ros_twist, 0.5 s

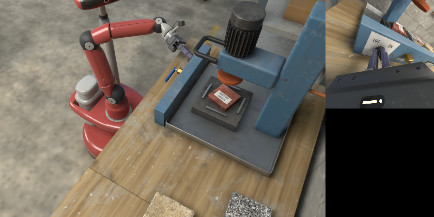R 446 157 918, 93 -24 -28, 0 -75 66, 10. Camera 821 -764 1849, -29 51 -81, 87 50 1

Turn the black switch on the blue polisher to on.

twist: {linear: {x: 0.000, y: -0.005, z: 0.004}, angular: {x: 0.67, y: 0.00, z: 0.01}}
gripper: {position: 0.000}
